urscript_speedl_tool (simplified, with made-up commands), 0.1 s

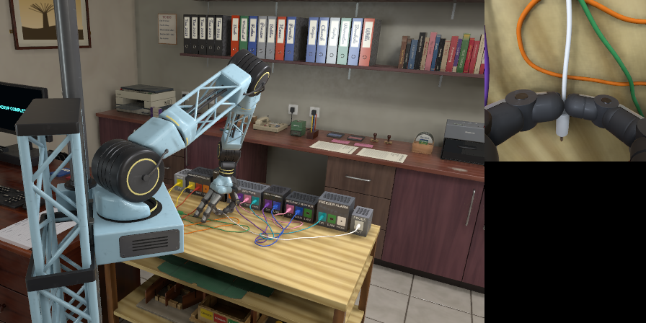R -57 750 1585, -6 100 -5, -82 -8 -56, 0, tips 0 -14 157, 30 108 169, 0 9 161, -30 109 169. Base. Camera 1565, 1 31 95, 100 -4 0

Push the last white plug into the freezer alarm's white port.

speedl(in_tool([0.004, 0.007, -0.086, 0.00, 0.00, 0.00]), a=5)
rq_move(255)
set_thumb([0.000, 0.000, 0.000])
set_index([0.000, -0.012, 0.004])
set_middle([0.000, 0.000, 0.000])
set_ring([0.000, -0.026, 0.011])
set_base([0.000, 0.000, 0.00])
